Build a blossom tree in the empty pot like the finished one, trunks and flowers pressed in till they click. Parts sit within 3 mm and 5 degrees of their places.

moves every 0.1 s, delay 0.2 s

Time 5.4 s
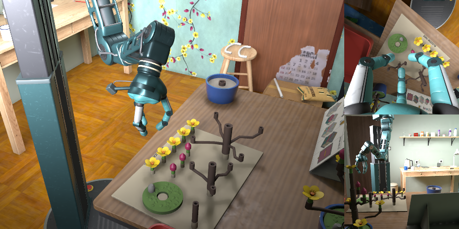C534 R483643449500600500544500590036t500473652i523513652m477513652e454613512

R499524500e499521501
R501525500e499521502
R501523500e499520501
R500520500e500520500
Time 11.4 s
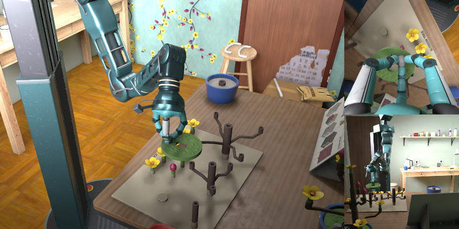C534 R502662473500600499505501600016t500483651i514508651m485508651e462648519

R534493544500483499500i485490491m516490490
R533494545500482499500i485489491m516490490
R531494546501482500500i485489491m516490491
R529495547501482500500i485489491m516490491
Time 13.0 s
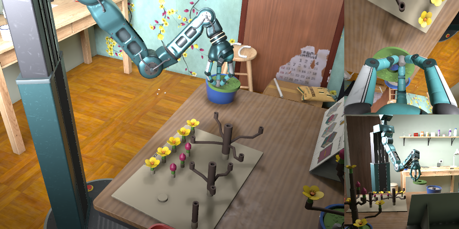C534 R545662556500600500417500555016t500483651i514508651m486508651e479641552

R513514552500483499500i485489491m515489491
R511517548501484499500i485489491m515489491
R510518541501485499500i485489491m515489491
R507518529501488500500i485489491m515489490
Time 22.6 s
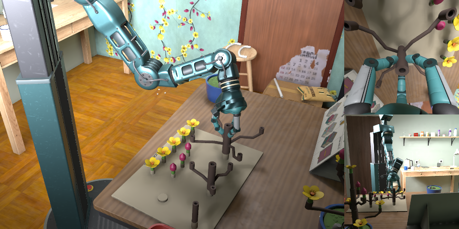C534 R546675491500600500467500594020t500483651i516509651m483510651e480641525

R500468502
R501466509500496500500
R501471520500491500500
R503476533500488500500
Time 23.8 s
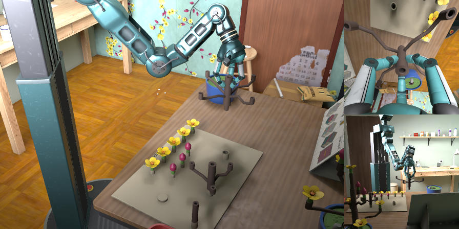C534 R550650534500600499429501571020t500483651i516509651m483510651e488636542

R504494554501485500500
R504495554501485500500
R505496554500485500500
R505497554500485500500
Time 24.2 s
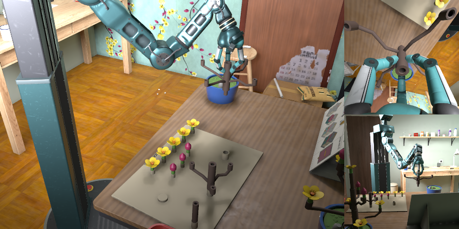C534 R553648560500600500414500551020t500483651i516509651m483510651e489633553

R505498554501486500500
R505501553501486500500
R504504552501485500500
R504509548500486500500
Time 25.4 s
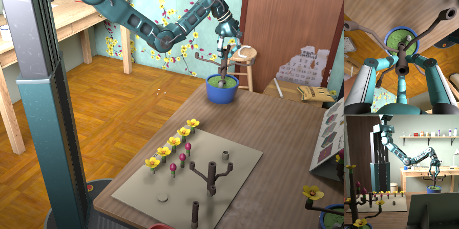C534 R556657600500600500401500512020t500483651i516509651m483510651e488627571

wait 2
R499501500
R499503500
R499504500
R499505500
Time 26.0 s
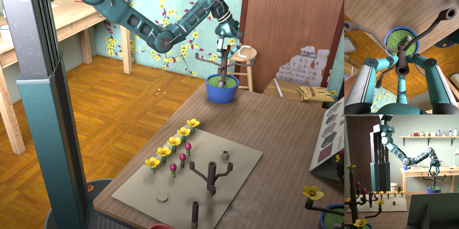C534 R556657600500600500401500512020t500483651i516509651m483510651e488628571

R500505500
R500505500
R500505500
R500505500
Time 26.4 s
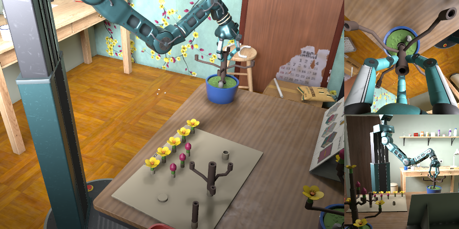C534 R556660600500600500401500512020t500483651i516509651m483510651e487628571

R500505500
R500505499
R501505499
R501505500
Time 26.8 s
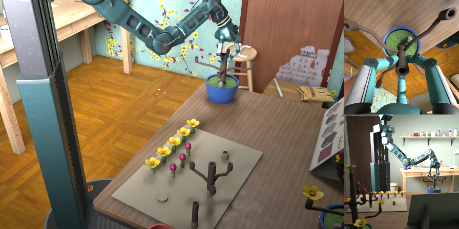C534 R556663600500600500401500512020t500483651i516509651m484510651e487629570

R501505500
R501505500
R500505500
R500505500
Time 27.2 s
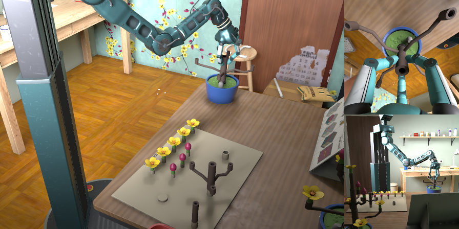C534 R557665600500600500401500512020t500483651i516509651m484510651e486629570

R500505500
R500506499
R500508499
R500510499
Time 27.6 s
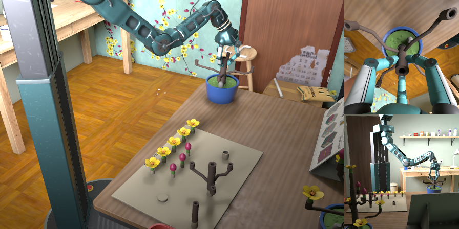C534 R556666601501600500401501512020t500483651i516509651m484510651e486630570

R500513499
R500515499
R500517499t500534475
R500519499
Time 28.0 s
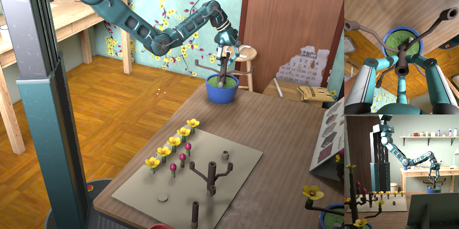C534 R556666601502600501401502512019t500483650i516509651m484509650e486630570

R501520499
R501523499
R501525499
R505503502500500501500t500533477i459476462m540477463
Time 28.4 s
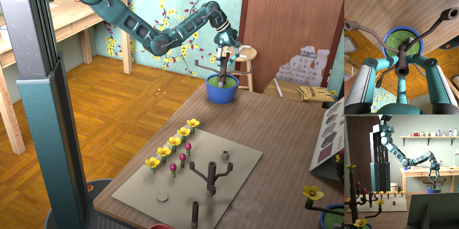C534 R556667601502600501401502512019t500483650i516509650m484509650e486630570

hold
hold
R502505501500500499500
hold
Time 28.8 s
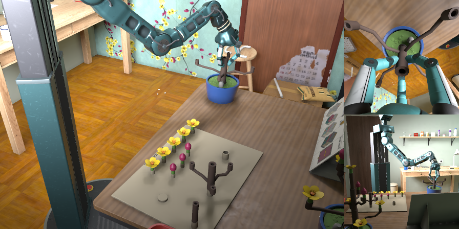C534 R557666601501600501401501512020t500483650i516509650m484509650e486630570

hold
R505500501
R504497501
hold
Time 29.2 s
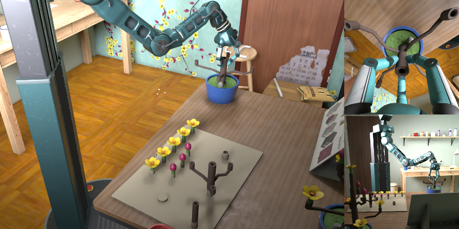C534 R556666601501600500401501512020t500483650i516509650m484509650e486630570

R504497501
hold
hold
Rt500525484i462478467m538478468
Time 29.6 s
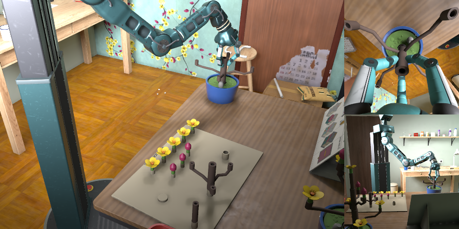C534 R557666601501600500401501512020t500483650i516509650m484509650e486630570

Rt500510497i483490492m516491493
Rt500476509i514508507m488507506
Rt500446506i543525505m461522506
R504500501t500442502i546527503m451528503
Rt500460495m459524497
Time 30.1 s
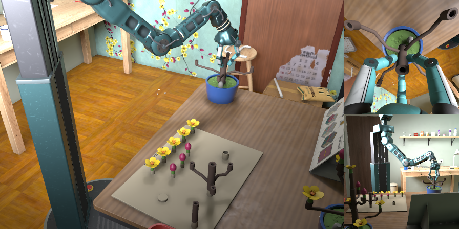C534 R557665601502600501401502512058t500458659i531518657m471517656e486630570

Rt500481495i523513494m476514494
Rt500492497
Rt500496498
hold
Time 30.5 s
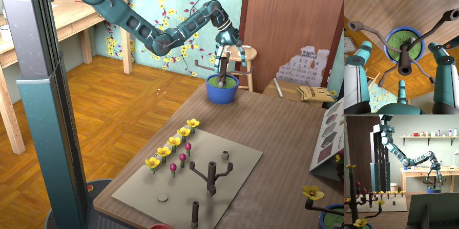C534 R558665601502600501401502512147t500417653i570540654m429541653e486630570

hold
R500493500t500511500i495497500m505497500
R498486499499500500500t500514500i490494500m510494500
R493482495497501498500t500512500i490494500m510494500
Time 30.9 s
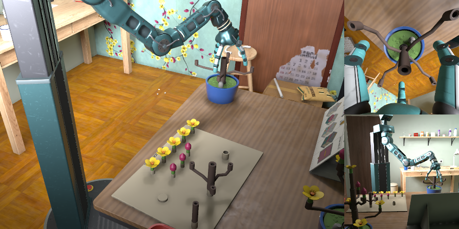C534 R558663601502600501401502512142t500422653i569540653m431540653e486630570

R488480490495503495500t500507500i491495500m509495500
R485476482493505491500t500505500i491495500m509495500
R483473476492506489500t500504500i490494500m510494500
R484472471492508489500t500505500i491495500m510495500
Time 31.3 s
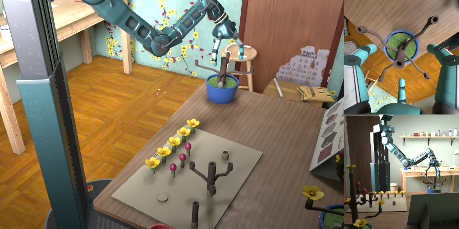C534 R553655596510599494402511516118t500432653i558534653m442534653e483632571

R485472467492509489500t500507500i490494500m510494500
R486473464492510489500t500508500i490494500m510494500
R486474463492511489500t500508500i490494500m510494500
R485475462492512490500t500508500i490494496m510494495
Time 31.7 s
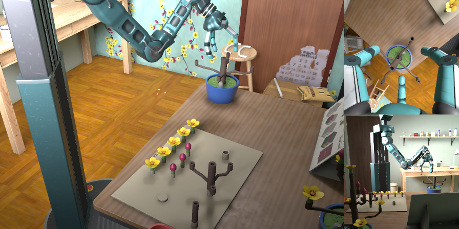C534 R547643582525595481408530526094t500440653i546527653m454526653e477637569

R484475461492513490500t500508500i490494491m510494490
R483477460492514491500t500508500i492495491m506496493
R482479460492514491500t500511496i496498493m504498493
R480480459492514492500t500512491i497498495m503498495
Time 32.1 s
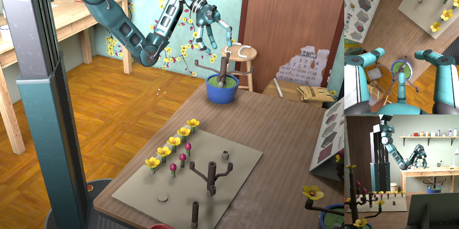C534 R540632565534587465420546538067t500450653i533519645m467519645e473641566

R479480460492514492500t500511490
R477482460493514493500t500505494
R475484460492515494500t500505497i497499499m503498499
R474486461492515495500t500509499i488493494m512493494
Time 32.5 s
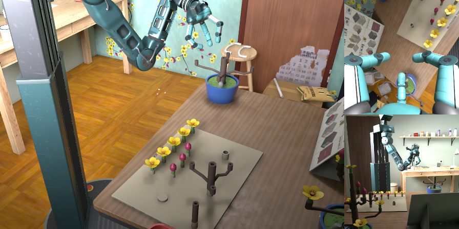C534 R529622545535578448438561549053t500464642i530517640m470517640e469643563

R474488462492515496500t500500499i501500500m499501500
R475492466493514498500t500497498
R478495471493512499500
R485499478495508500500
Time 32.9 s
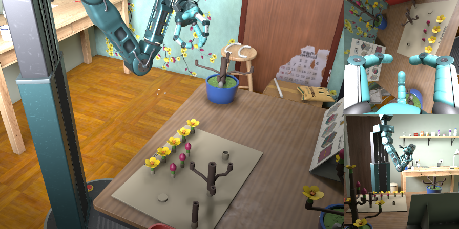C534 R519618530528571435451569553048t500467641i527516639m473516639e466646559

R491503486497505500500
R496503493
hold
R500500500
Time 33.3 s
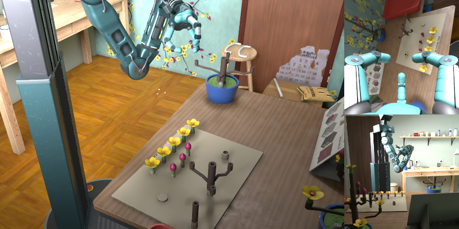C534 R514618523522567429456572554053t500465640i530517640m470517640e464648556

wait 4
R500501500
hold
hold
hold
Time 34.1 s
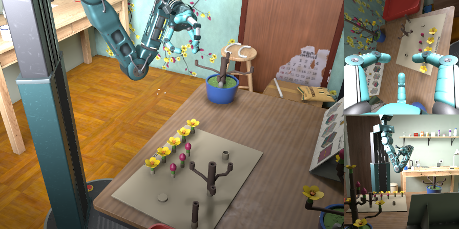C534 R514619523522567429455572554053t500465640i530517640m470517640e463648555

R501507500502500502500
R501516499504499505500
R503527498507497507500
R504534498510496508500
R506540498512496508500
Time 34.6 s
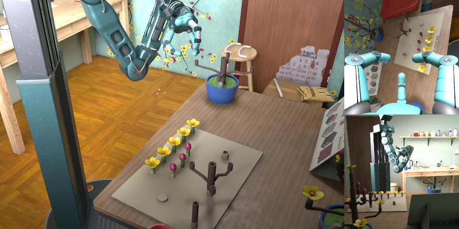C534 R514623523519571432451567556053t500465640i530517640m470517640e462649553

R507542499514495508500
R508543500515494508500
R508542501515494507500
R508542502515495506500
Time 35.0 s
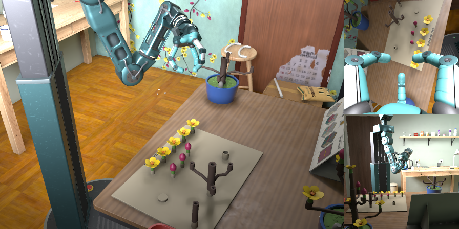C534 R517642523514584448440549563053t500465640i530517640m470517640e458652547

R507543504516496505500
R506543505517497504500
R504544505517498504500
R502545506517500504500
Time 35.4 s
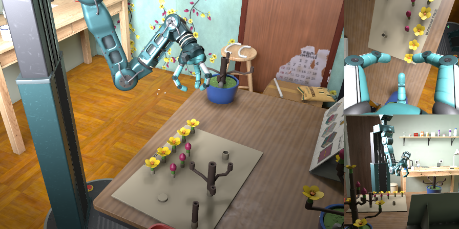C534 R520663525508596473431525568053t500465640i530517640m470517640e453653542

R500545506516502504500
R498540505513503503500
R497532503509503502500
R497523501
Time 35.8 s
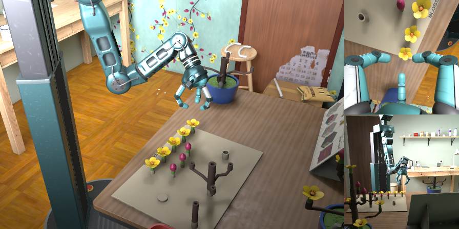C534 R520683528501600496432504573053t500465640i530517640m470517640e448654539

R498516501501501500500
R500508501
R500503500500500500500
hold
